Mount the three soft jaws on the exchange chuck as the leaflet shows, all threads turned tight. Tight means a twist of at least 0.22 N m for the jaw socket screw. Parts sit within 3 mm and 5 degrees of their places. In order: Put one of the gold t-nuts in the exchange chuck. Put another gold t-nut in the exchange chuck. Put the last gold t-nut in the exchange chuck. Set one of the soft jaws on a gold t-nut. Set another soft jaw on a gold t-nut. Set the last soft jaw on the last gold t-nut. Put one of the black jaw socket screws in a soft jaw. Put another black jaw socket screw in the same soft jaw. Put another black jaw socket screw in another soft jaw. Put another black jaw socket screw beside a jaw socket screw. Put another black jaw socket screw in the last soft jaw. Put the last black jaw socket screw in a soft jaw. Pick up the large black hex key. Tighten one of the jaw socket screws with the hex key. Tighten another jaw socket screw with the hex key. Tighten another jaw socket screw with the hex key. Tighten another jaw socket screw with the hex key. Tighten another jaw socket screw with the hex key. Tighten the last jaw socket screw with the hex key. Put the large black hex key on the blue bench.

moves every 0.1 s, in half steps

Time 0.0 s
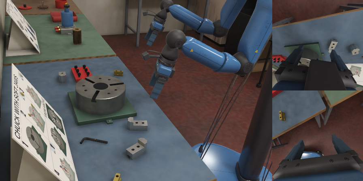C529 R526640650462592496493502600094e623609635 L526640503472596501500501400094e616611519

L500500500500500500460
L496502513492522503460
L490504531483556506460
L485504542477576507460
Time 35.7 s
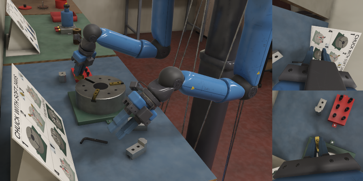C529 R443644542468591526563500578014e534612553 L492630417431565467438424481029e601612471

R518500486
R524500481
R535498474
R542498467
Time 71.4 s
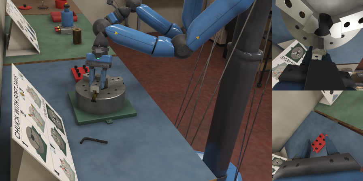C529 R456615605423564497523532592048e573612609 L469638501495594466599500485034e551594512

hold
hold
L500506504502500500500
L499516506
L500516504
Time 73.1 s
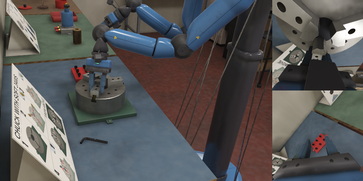C529 R457615605423564497523532592048e573612609 L469644502495594466599500485034e551594512

hold
R500500500 L502500500502500500500
hold
hold
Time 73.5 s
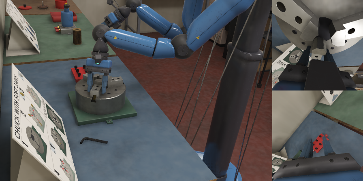C529 R456615605423564497523532592034e573612609 L469644502495594467599500485048e551594512

R495510491495504493500 L500486500
R485532476487514479500 L500462500
R473554459479522464500 L509444495501500506500
R465570446476530453500 L524434485502498514500
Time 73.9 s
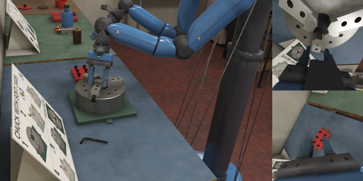C529 R452624599437578497541536583034e564612608 L470635501491594467599504485048e552594512

R464574438478536448500 L547448470505494524500
R468572437480540448500 L567476456508492535500
R471566441484540450500 L582496448509490543500
R473560445488538453500 L584502449510490545500
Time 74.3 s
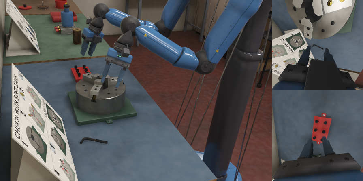C529 R444641585471596499576523561034e540605602 L485630491467590472594532492048e574606507

R474558449493538457500 L583504452511490543500
R476554455495534460500 L584506449514490545500
R479544462498528468500 L588506447514492547500
R489526477500518480500 L581504454513494543500
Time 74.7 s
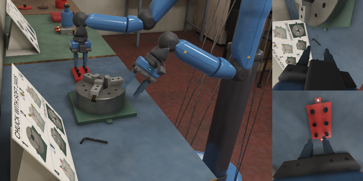C529 R440651577497600500591503542034e519592596 L501631482443579477581559501048e609612506

R497508492 L566500464510494535500
L540498479504496520500
L513500494501498506500
hold
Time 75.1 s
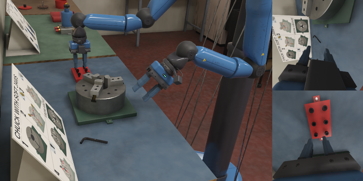C529 R440652576500600500592500539034e517590595 L511630477431570479570571507048e624610512

hold
hold
hold
R502498500 L504498500
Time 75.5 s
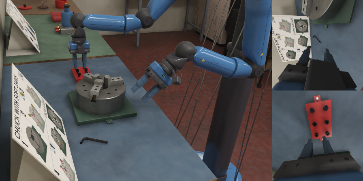C529 R439652576500600500592500539034e517590595 L510631476432570479570571507048e624610512

hold
hold
hold
R498526498500502500500
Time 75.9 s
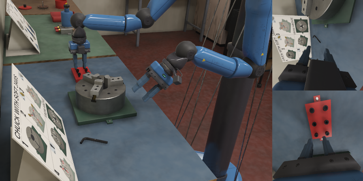C529 R439653576500600500592500539034e517590595 L510631477432570479570571507048e624610512

R496548497
R498548498498502498500
R498538500
R500522500
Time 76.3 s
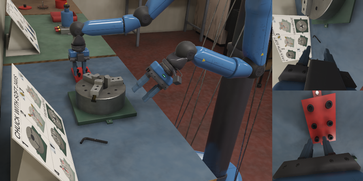C529 R438663575501600499593499538034e514588594 L510631476432570479570571507048e624610512

R500506500
hold
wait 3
R500500500500500500466
hold
